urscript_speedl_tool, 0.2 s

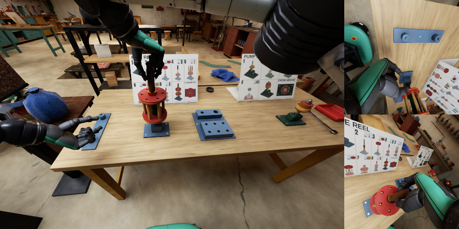R -74 169 382, 0 100 0, 71 0 70, 22, tips 15 29 124, 24 65 125, 6 66 125, -10 43 56, -22 42 51. L -272 316 286, 66 14 74, 10 -99 10, 18, tips 15 -24 125, 15 -70 126, 6 -43 74, -10 -40 66, -22 -39 59. Base. Head -5 32. Camera 1248, 1 68 74, 100 -2 0

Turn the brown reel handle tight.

speedl(in_tool([-0.002, 0.005, 0.001, 0.02, 0.01, -2.05]), a=5) # right
rq_move(185) # right
set_thumb([0.001, -0.005, 0.000]) # right
set_index([0.000, 0.006, 0.000]) # right
set_middle([0.000, 0.005, 0.000]) # right
set_ring([0.000, 0.000, 0.000]) # right
set_little([0.000, 0.000, 0.000]) # right
speedl(in_tool([0.000, 0.000, 0.000, 0.00, 0.00, 0.00]), a=5) # left
rq_move(208) # left
set_thumb([0.000, 0.000, 0.000]) # left
set_index([0.000, 0.000, 0.000]) # left
set_middle([0.000, 0.000, 0.000]) # left
set_ring([0.000, 0.000, 0.000]) # left
set_little([0.000, 0.000, 0.000]) # left
set_base([0.000, 0.000, 0.00])
set_head([0.00, 0.00])
